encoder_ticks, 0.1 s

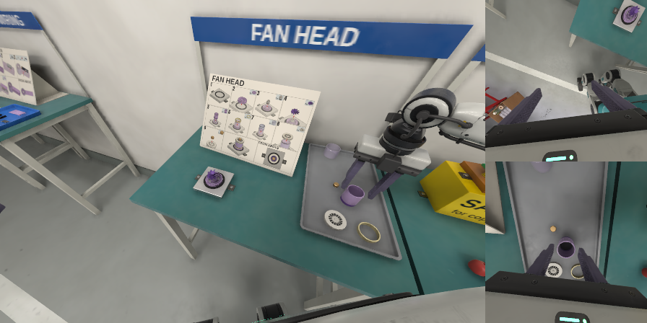R joints 90 83 -90 115 -90 90 -108, 372 -406 869, 0 0 -100, -64 -77 0, 62. L joints 9 122 17 117 131 -96 32, 304 356 1085, 0 0 -100, 0 -100 0, 128. Torso joints 300. Base. Head -10 45. Camera 150 -14 1271, 70 -12 -71, -17 -99 0
3077,2995,1025,3355,1028,3076,815,62,2145,3441,2247,3375,3537,950,2409,128,300,0,0,2048,1935,2560

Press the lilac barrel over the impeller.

3056,2996,1014,3356,1012,3047,815,62,2146,3441,2247,3375,3537,950,2409,128,300,0,0,2048,1935,2560
